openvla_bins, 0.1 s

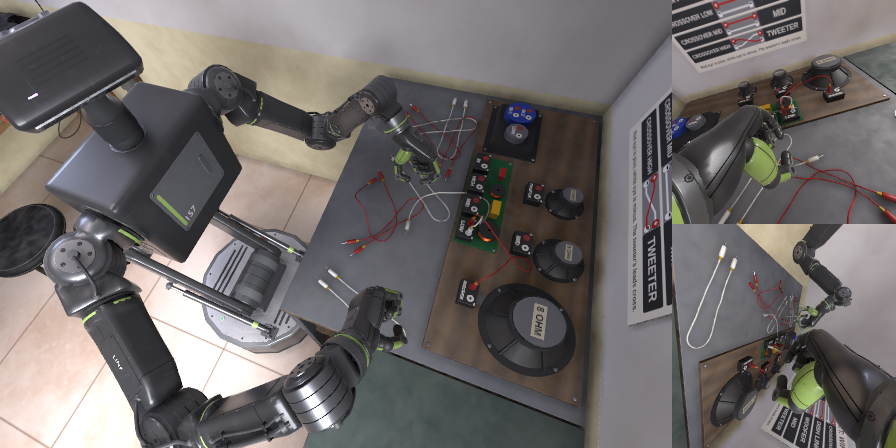R 110 161 567, 82 19 54, -19 -80 57, 10, tips 17 29 106, 18 65 107, 6 44 74, -10 40 66, -21 39 60. L 189 -96 800, 2 78 63, -96 -17 23, 10, tips 18 -29 106, 18 -65 108, 6 -43 74, -10 -40 66, -22 -39 59. Base. Camera 807, -9 -46 -88

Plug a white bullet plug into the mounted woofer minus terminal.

128 128 128 128 128 128 28 128 128 128 128 128 128 128 128 128 128 128 128 128 128 128 129 135 143 128 128 128 26 128 128 128 128 128 128 128 128 128 128 128 128 128 128 128 128 128 128
